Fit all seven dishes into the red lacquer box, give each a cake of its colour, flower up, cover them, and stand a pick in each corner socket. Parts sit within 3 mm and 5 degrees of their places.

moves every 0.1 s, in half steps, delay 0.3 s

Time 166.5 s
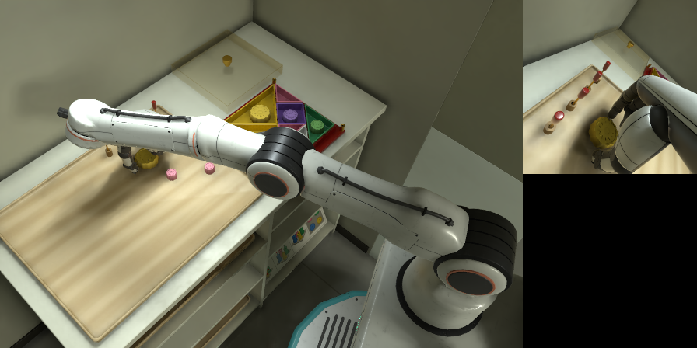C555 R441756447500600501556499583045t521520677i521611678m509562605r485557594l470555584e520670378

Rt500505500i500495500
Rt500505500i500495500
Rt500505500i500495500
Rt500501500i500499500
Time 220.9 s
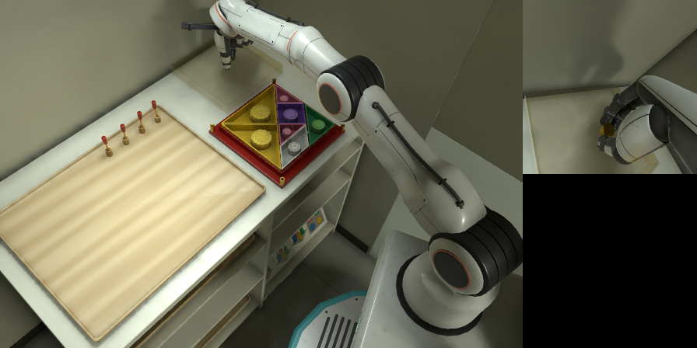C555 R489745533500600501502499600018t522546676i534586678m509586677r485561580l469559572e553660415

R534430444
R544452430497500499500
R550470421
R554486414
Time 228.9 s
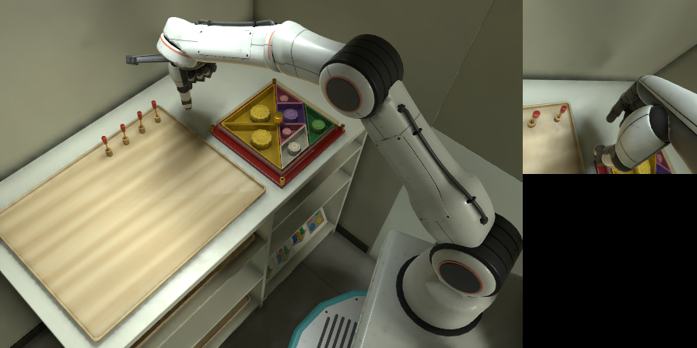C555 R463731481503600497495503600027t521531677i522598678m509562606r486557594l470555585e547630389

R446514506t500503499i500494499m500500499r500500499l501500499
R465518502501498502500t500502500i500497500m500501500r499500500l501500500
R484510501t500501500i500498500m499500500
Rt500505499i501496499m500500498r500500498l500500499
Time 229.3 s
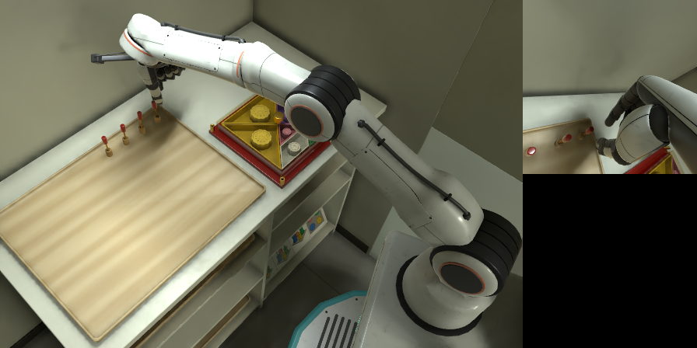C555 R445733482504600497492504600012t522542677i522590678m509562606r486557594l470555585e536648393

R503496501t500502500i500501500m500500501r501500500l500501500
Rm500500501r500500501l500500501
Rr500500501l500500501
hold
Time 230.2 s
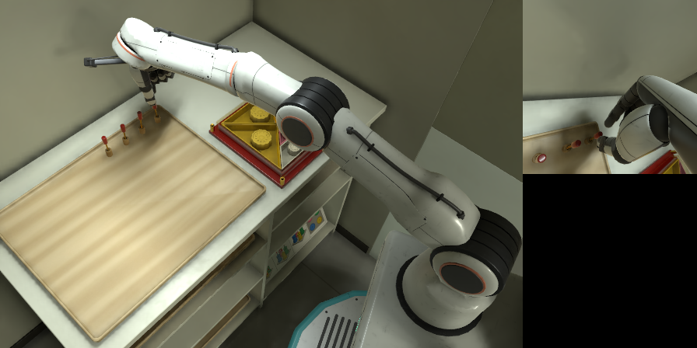C555 R442735483503600497491503600008t522545677i522587678m509562606r486557594l470556585e533656393

R498534497
R499540496
R503530498
R503516498
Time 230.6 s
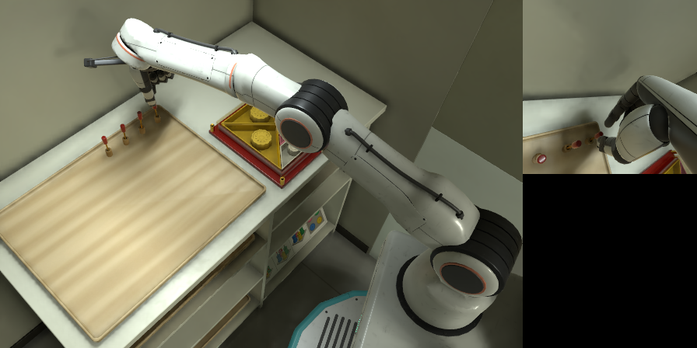C555 R442739483504600496492504600008t522545677i522587678m509562606r486557594l470556585e532659394

hold
R502498499
hold
hold
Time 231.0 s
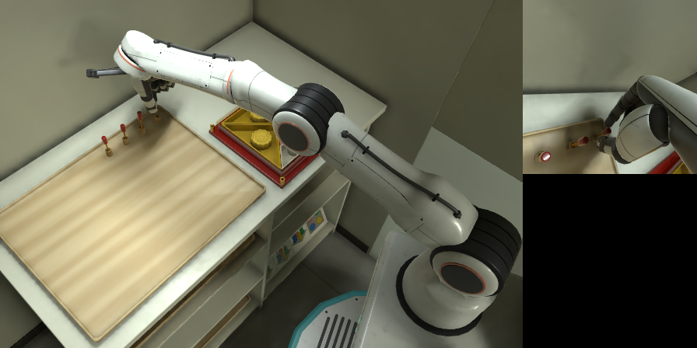C555 R442743482504600496492504600008t522545677i522587678m509562606r486557594l470556585e531660394

hold
hold
R503498498
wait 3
Rt500506500i500495500
hold
Rt499505500i500495500
Rt499505500i500495500
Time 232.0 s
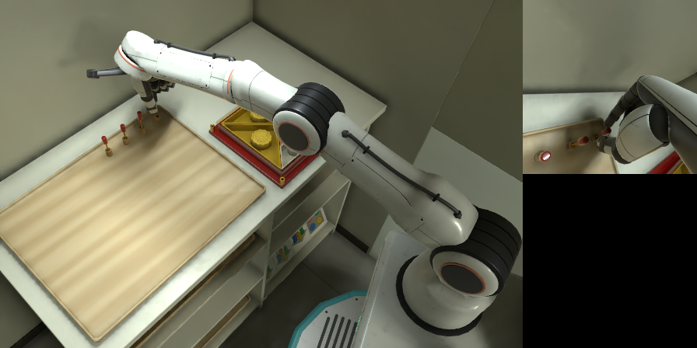C555 R442743482504600497492504600008t522545677i522587678m509562606r486557594l470556585e532659394

Rt500505500i501495500
Rt501502499i501497499m500500499
Rt501506497i501494497m500500497r500501497l501500498
Rt501509496i501490496m500499495r500500496l501501496
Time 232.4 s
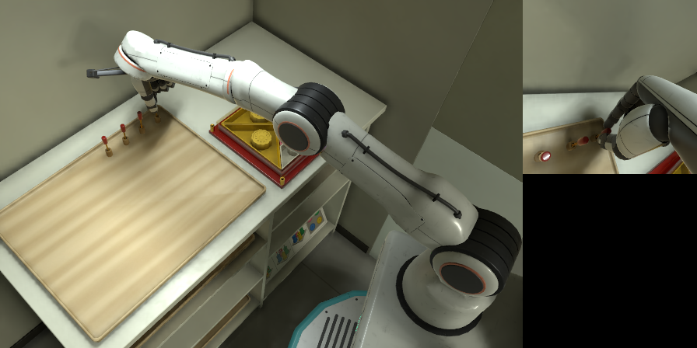C555 R442743482504600497492504600000t521551677i522582679m509562606r486557594l470556585e532659394

Rt501510497m500500495r500500496
Rm500500495r500500496l501501496
Rm500500496r500500496l501501497
Rm500500496r500500496l501501497
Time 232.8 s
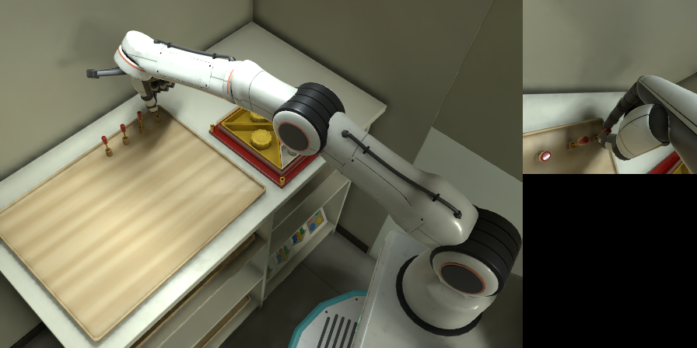C555 R442743482504600497492504600000t522552676i523580678m509562603r486557591l470556583e532660394

Rm500500496r500501496l500501497
R502488499m500500496r499501496l500500497
R500470500m500500496r499501496l500500497
R503448501m500500496r499501496l500501497
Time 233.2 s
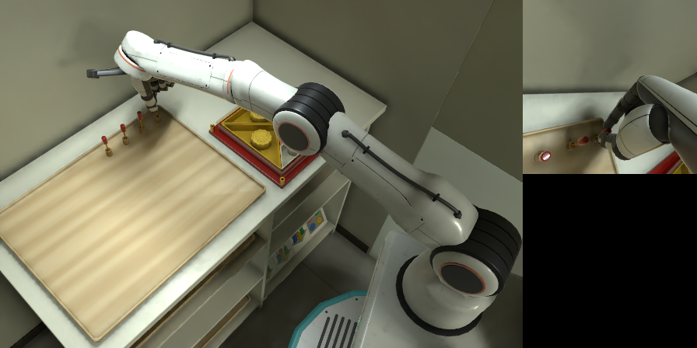C555 R442743482504600497492504600000t522552676i523580678m509562597r486557586l470557578e532659394

R509436499m500500496l500501497
R525428497
R551428496500502500500m500501498r500502499l500501499
R575438496500504500500
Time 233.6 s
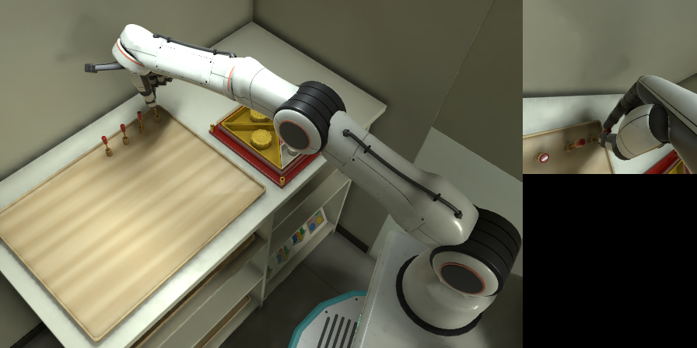C555 R442736483504600497492504600000t522552676i523580678m509563592r486558581l469558574e533656393

R591458495500506500500
R602478493500506500500
R605492493500504500500
R606496495499506498500
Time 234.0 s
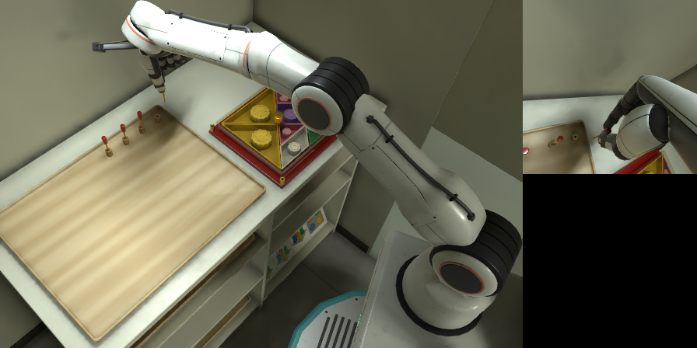C555 R454722482503600497493503600000t522552676i523580678m509564590r486560580l469560572e543635390

R603498494499506498500
R605498493502506499500
R608498494
R605498493499504498500
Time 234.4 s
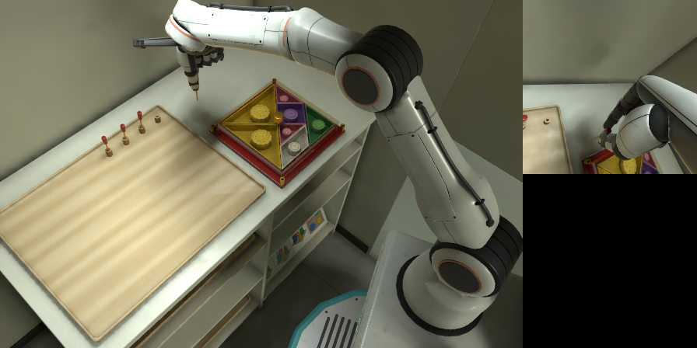C555 R476721481502600498497502600000t522552676i523580678m509564590r486560580l469560572e557619385

R603498494499506498500
R603500494500506500500
R606498495500506500500
R605498493502506499500
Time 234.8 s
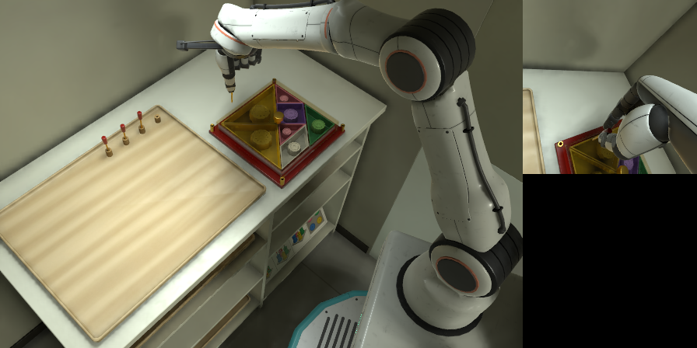C555 R499721480501600498500502600000t522553676i523580678m509564590r486560580l469560572e569610380

R603498494502506499500
R603498494499506498500
R603498494499506498500
R602500493502504499500
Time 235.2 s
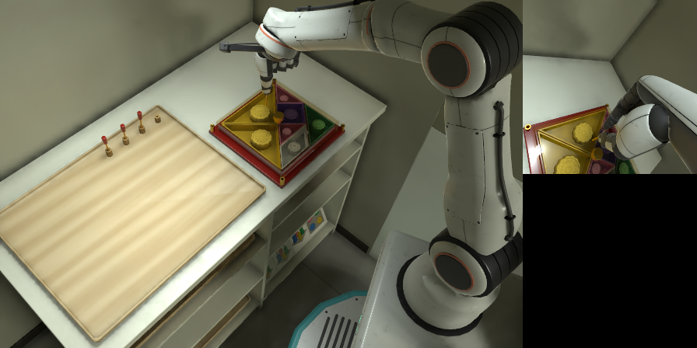C555 R519721480500600499504501600000t522553676i523580678m509564590r486560580l469560572e578605376

R602500493502504499500
R603504494500506500500
R601512495500506500500
R593528494502504499500
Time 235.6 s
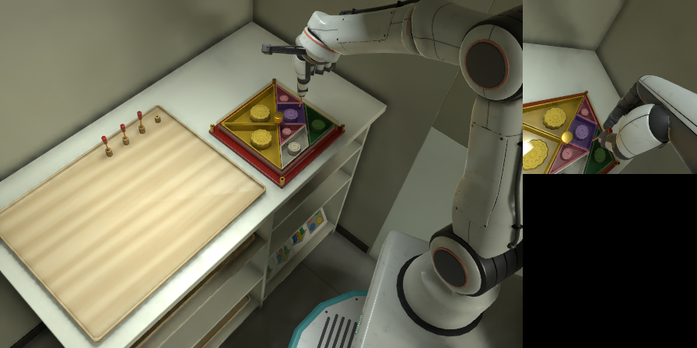C555 R541721479500600500507500600000t522553676i523580678m509564590r486560580l469560572e587601370

R577546495502504499500
R555556496
R528552498501502497500
R508534497
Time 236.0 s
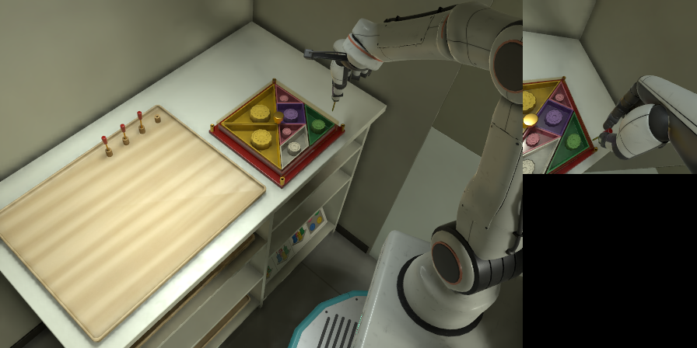C555 R565725478499600500511500599000t522553676i523580678m509564590r486560580l469560572e595599367

R499514498
hold
Rt501506498i501494498r499501499
Rt501503499i501497499m500500501r500501501l501499501
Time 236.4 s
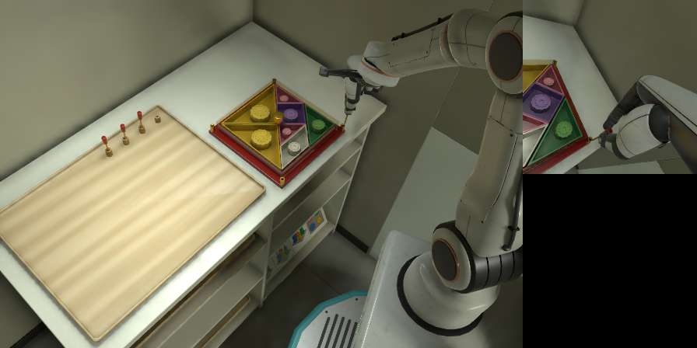C555 R571735478500600500512500599000t522553676i523580678m509564590r486560580l469560572e594600372

Rm500499503r500500502l501499502
Ri500497499m500499504r500499503l501498503
Rr500499503
R498498501
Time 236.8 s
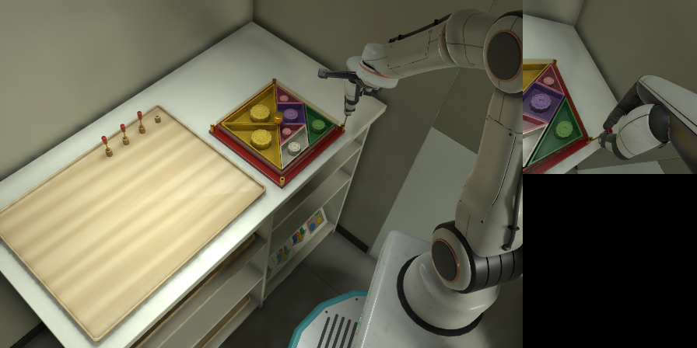C555 R571735478500600500512500599000t522552676i523580678m509564590r486561580l469559573e594600372

hold
hold
hold
R498502497502500499500
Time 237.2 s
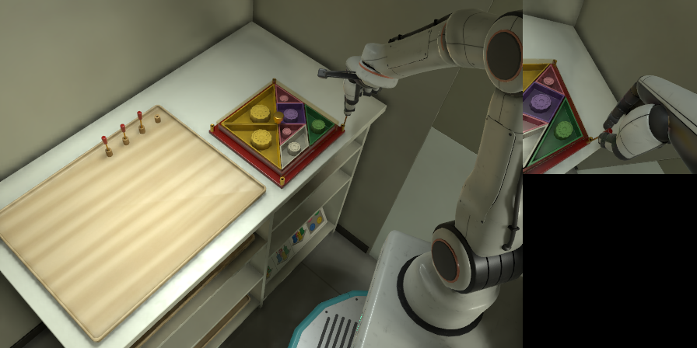C555 R571735478500600500512500599000t522552676i523580678m509563593r486559583l469558576e594600372

R498506497505500497500
R498506497507500495500t500504499m500500501r500500501l501500501
R496506498506500498500
R496510498
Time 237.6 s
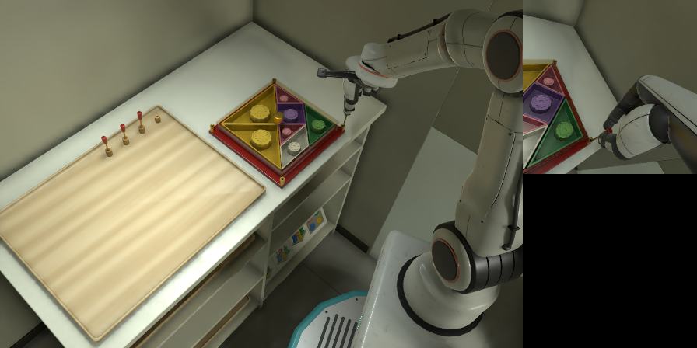C555 R570736478501600501512499599000t522552676i523580678m509563594r486559584l469558576e593600372

R499514498502500499500
R500516500
R499518498
R501518497
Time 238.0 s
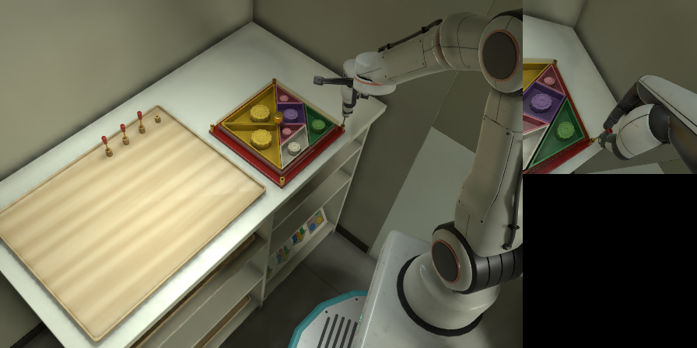C555 R570737478502600504512495599000t522552676i523580678m509563594r486559584l470557576e593601373

R501514497
R500508500
hold
Rt501504499i501496499
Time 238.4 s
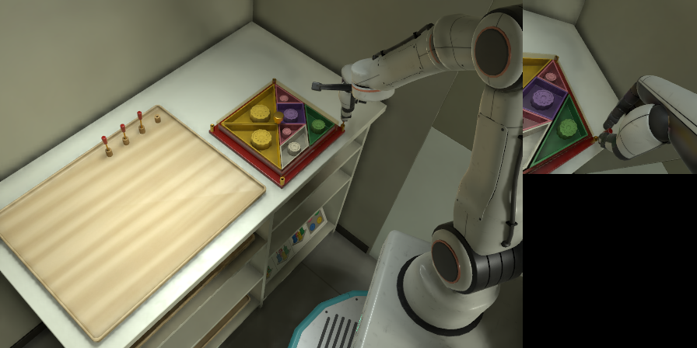C555 R570742478503600505512495599000t522552676i523580678m509563594r486559585l470558577e591602377

R501500497t501505499i501495499r500500499l500500499
Rt501504499i501496499m500500499
Rt500501500i500499500
Rt500499500i500501500m500500501r500500501l500500501
Rt500498500m500500501r500500501
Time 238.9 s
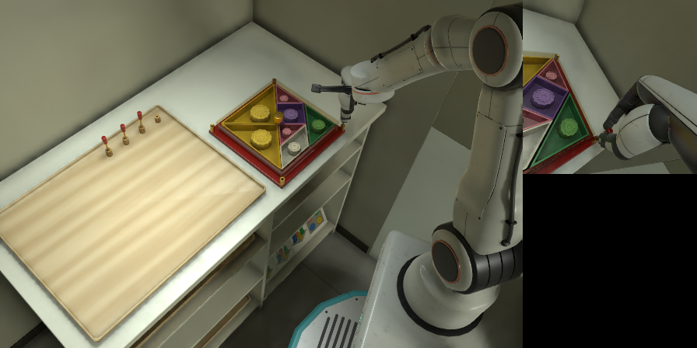C555 R570742478503600505512495599000t522552676i523580678m509563594r486559584l469557576e591602377

Rt500498500i499502500
Rt500497500i499503500
Rt500496500i499505500m500500501r500500501l501500501
Rm500498505r500499503l500500502
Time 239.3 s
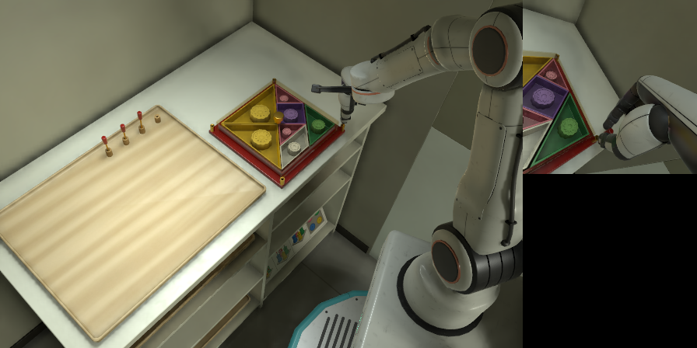C555 R570743478503600505512495599000t522551676i523581678m509563595r486559584l469557577e591602377

Rm500499507
Rt500499500i500502500m499500507r500500503l500500502
R500494500m499500503r500500503l500500502
R502476499m500500503l500500502
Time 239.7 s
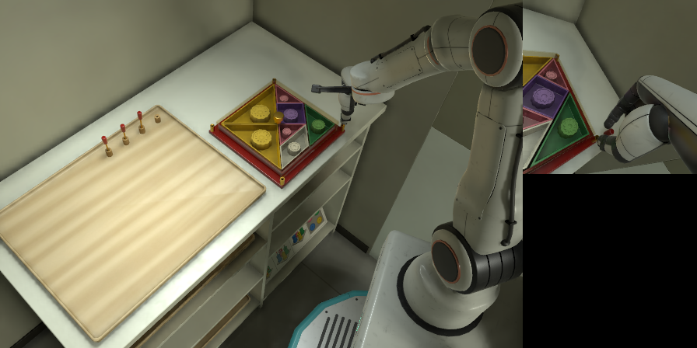C555 R570743478503600505512495599006t521547676i522586678m509562598r486559587l469557578e591602377

R496456498r499500503l500500502
R469448497m500500502r499500503l501500502
R434452497498500501500l501500502
R410468497r500499502l501499502
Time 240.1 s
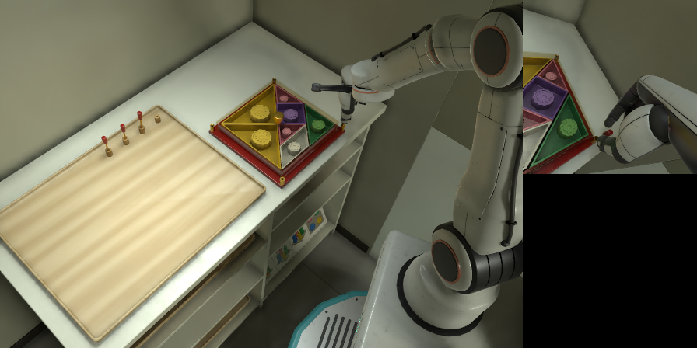C555 R570741478503600505512495599007t521546676i522587678m509562603r486558590l469557580e592602375

R402486495496498501500
R397498496
R398498497497498502500l501499501
R397500496
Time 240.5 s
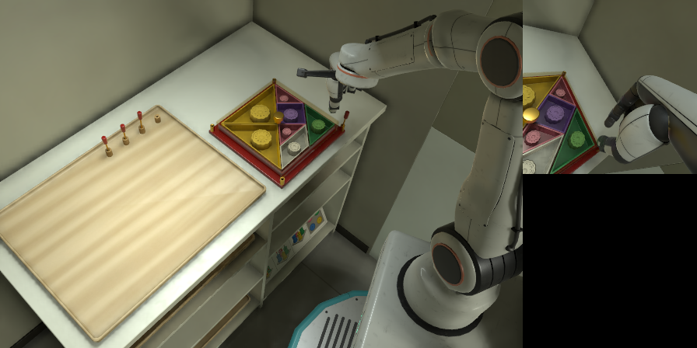C555 R555731477502600504512495599007t521546676i522587678m509561605r485558593l469557583e588601371

R398498497498498504500
R398498497
R398498497499498503500
R399498495499496503500
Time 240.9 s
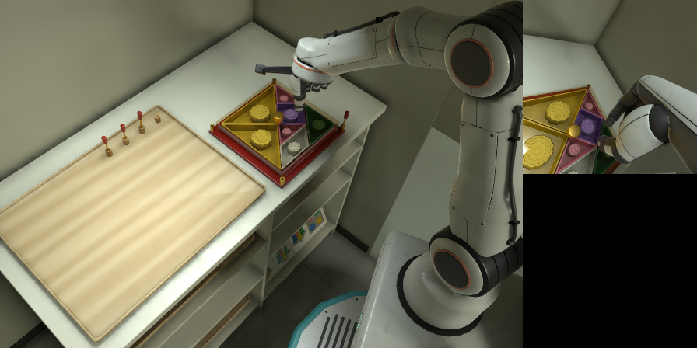C555 R535731477502600502512497599007t521546676i522587678m509561605r486557594l470556584e581603375

R397498496498496504500
R398498497498498504500
R398498497
R400498496498498504500
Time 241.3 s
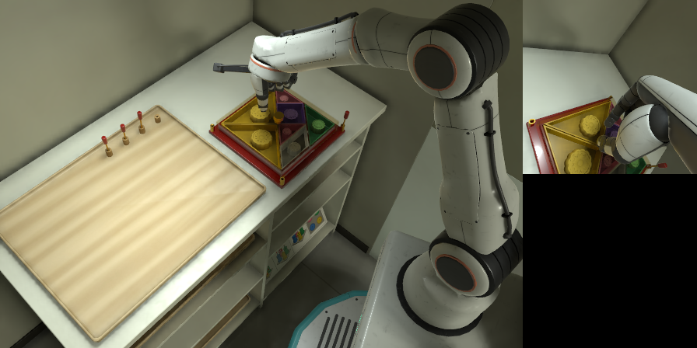C555 R509730476500600501510499600007t521546676i522587678m509561605r486557594l470556584e569610380

R400498496
R400498496499498503500
R397496496499498503500
R397498496498498504500
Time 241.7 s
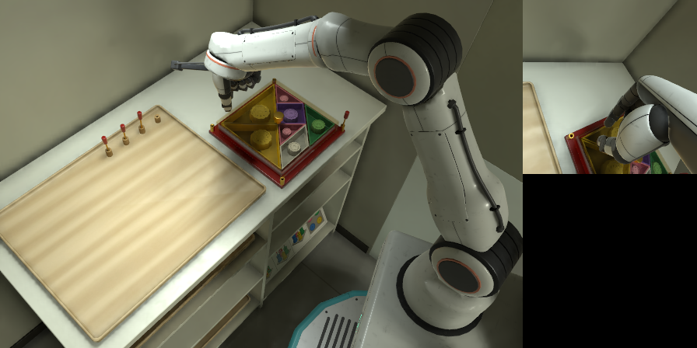C555 R489731475499600499509501600007t521546676i522587678m509561605r486557594l470556584e560615382

R398498497498498504500
R400498496
R400500496499498503500
R411504498499498503500
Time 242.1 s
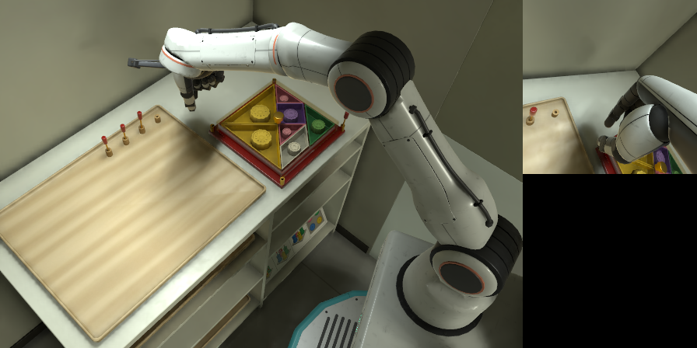C555 R467730474499600498508502600007t521546676i522587678m509561605r486557594l470556584e548626385

R422508500499498506500
R436512498
R453518499499498503500
R470518499
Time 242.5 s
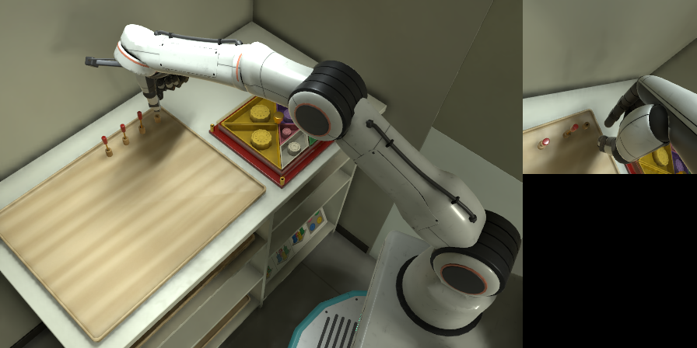C555 R445731473498600496508504600007t521546676i522587678m509561605r486557594l470555584e535644388

R488510501
hold
hold
hold
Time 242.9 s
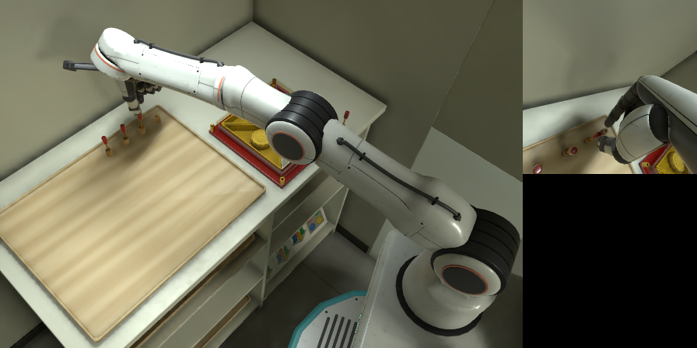C555 R434735473497600496507505600007t521546676i522587678m509561605r486557594l470555584e528662389

hold
hold
R504496499
hold
hold
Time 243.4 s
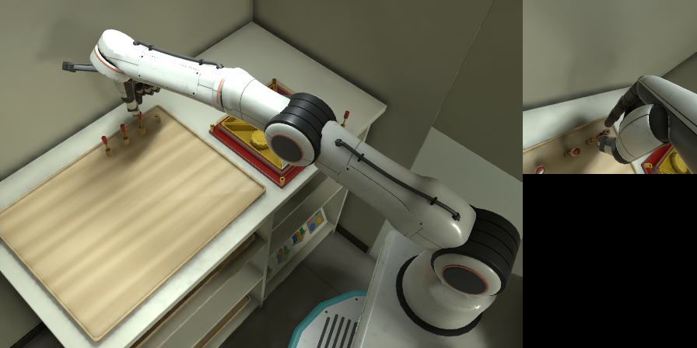C555 R434735473496600496507504600007t521546676i522587678m509561605r486557594l470555584e528661389

hold
R503518498501500502500
R505536497
R504540495
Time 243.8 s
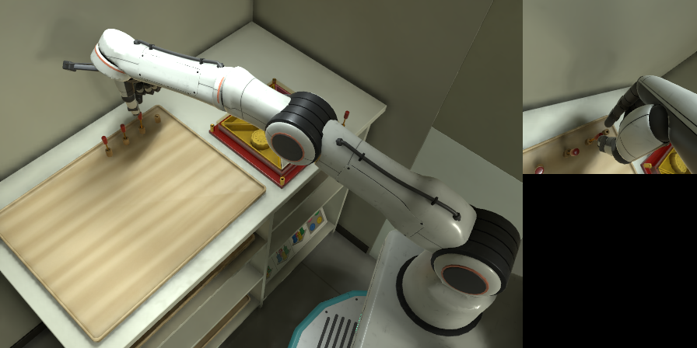C555 R434735473496600496507504600007t521546676i522587678m509561605r486557594l470555584e528660389

R501530497
R501516497
R502504499
hold
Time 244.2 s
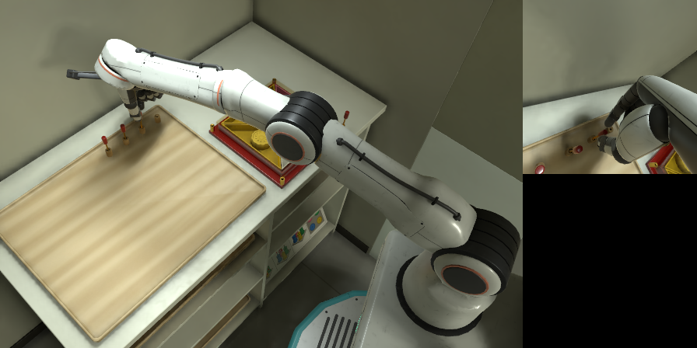C555 R434742473496600496506504600007t521546676i522587678m509561605r486557594l470555584e528661389

hold
Rt500502500i500498500
Rt500504500i500495500
hold
Rt500504500i500495500
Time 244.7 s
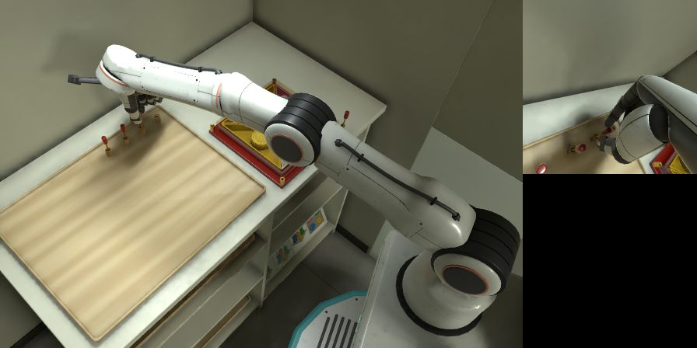C555 R434744473496600496506504600006t522547676i522587678m509561605r486557594l470555584e528661389

Rt500503500i501495500
Rt500504500i501495500
Rt500502499i500497499
Rt500506498i500494498m500500497r500500497l500500498
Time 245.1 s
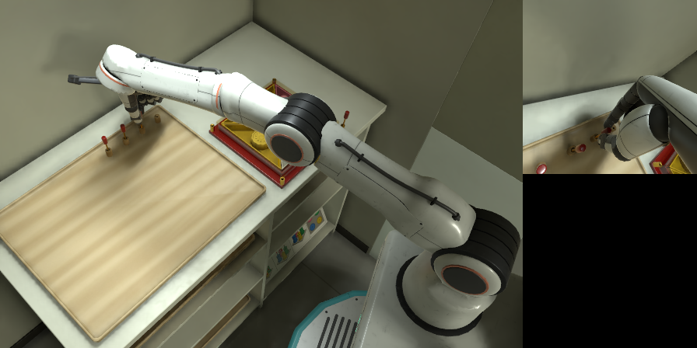C555 R434744473496600496506504600000t522551676i522582678m509562605r486557594l470555584e528661389

Rt500509497i501491496m500500495r500500496l501500496
Rt501509497r500500496
Rt501510497i502490497m500500495r500500496l501501496
Rm500500496r500500496l501501496
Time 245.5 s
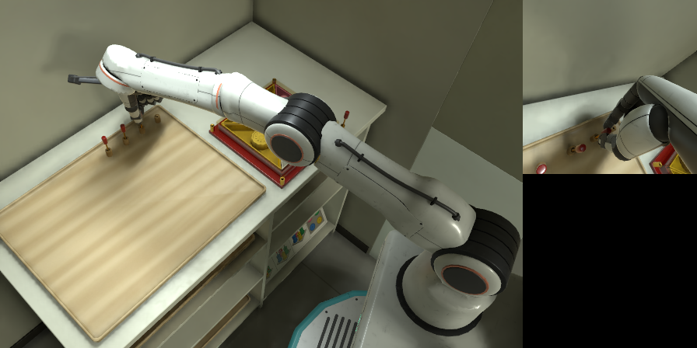C555 R434744473496600496507504600000t521551676i523580678m509562602r486557591l470556582e528661389

Rm500500496r500501496
Rm500500496r500501496l500501497
Ri501491497m500500496r500501496l500501497
R503496498m500500496r500501496l500501497
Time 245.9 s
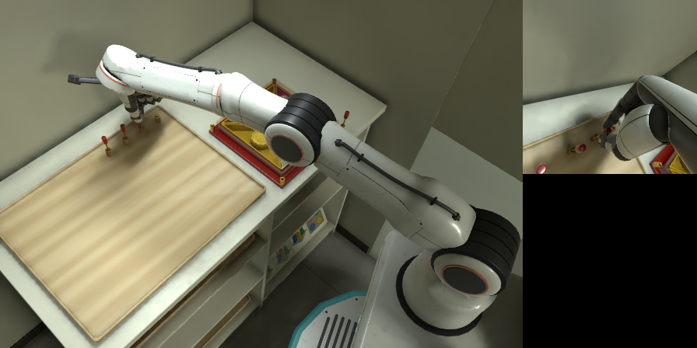C555 R434744473496600496507504600000t521552676i523580678m509562598r486557587l470557578e528661389

R504478499m500500496r500501497l500501497
R507460503
R522450511m500501497r499502498l500501499
R543456519502498499500
